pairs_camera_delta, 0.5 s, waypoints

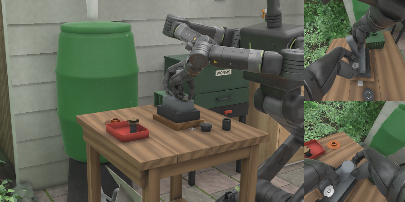R 80 -40 1697, -21 98 -3, -81 -16 56, 17, tips 15 31 124, 24 62 125, 6 64 125, -10 43 56, -22 42 51. L 127 -18 1616, 19 84 51, 81 16 -56, 17, tips 16 -31 124, 24 -61 126, 6 -64 125, -10 -43 56, -22 -41 51. Base. Camera 519, 1 -97 -26

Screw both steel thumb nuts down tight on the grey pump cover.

R: position x=+0 y=-1 z=+1 rotation rx=+0.2 ry=-8.5 rz=-2.2 grip=+4 thumb thumb_x=+0 thumb_y=-2 thumb_z=+0 index index_x=+0 index_y=+2 index_z=+0 middle middle_x=+0 middle_y=+1 middle_z=+0 ring ring_x=+0 ring_y=-1 ring_z=+0 little little_x=+1 little_y=+0 little_z=+0 | L: position x=+0 y=+0 z=-1 rotation rx=+0.1 ry=-8.3 rz=-2.3 grip=+5 thumb thumb_x=+0 thumb_y=+3 thumb_z=+0 index index_x=+0 index_y=-3 index_z=+0 middle middle_x=+0 middle_y=-3 middle_z=+0 ring ring_x=+0 ring_y=+1 ring_z=+0 little little_x=+0 little_y=+0 little_z=+0 | base forward=+0 left=+0 turn_left=+0.0
